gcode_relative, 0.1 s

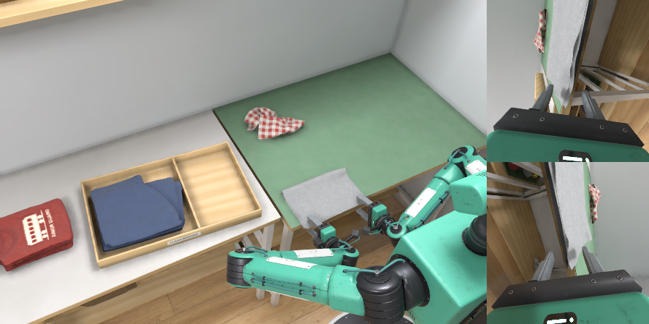R 484 -97 777, 94 0 -33, 33 -1 94, 58. L 485 121 779, 94 0 -35, -35 0 -94, 58. Base. Camera -164 767 2166, 57 -31 -76, -45 -89 3

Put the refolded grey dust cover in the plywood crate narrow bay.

T1 G91 G1 X3.6 Y0.1 Z0.5
T2 G91 G1 X3.3 Y-0.1 Z0.3
